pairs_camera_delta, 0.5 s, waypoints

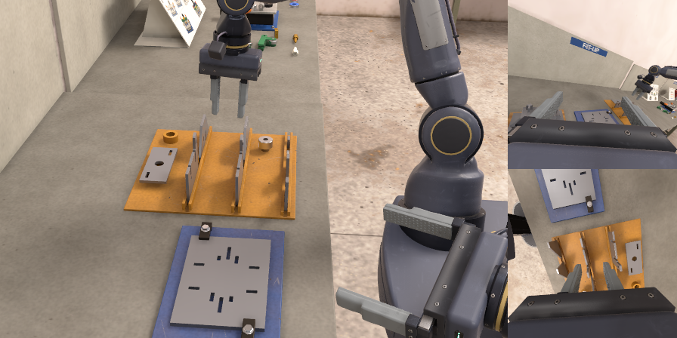R -50 -117 1181, -7 87 48, -98 -15 13, 40. L 124 90 631, -84 -24 48, 51 -66 56, 110. Base. Camera 736, 2 -84 -54

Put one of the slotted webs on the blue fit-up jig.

R: position x=-42 y=+15 z=+23 rotation rx=+20.5 ry=-0.9 rz=-5.2 grip=-11 | L: position x=+0 y=+0 z=+0 | base forward=+0 left=+0 turn_left=+0.0
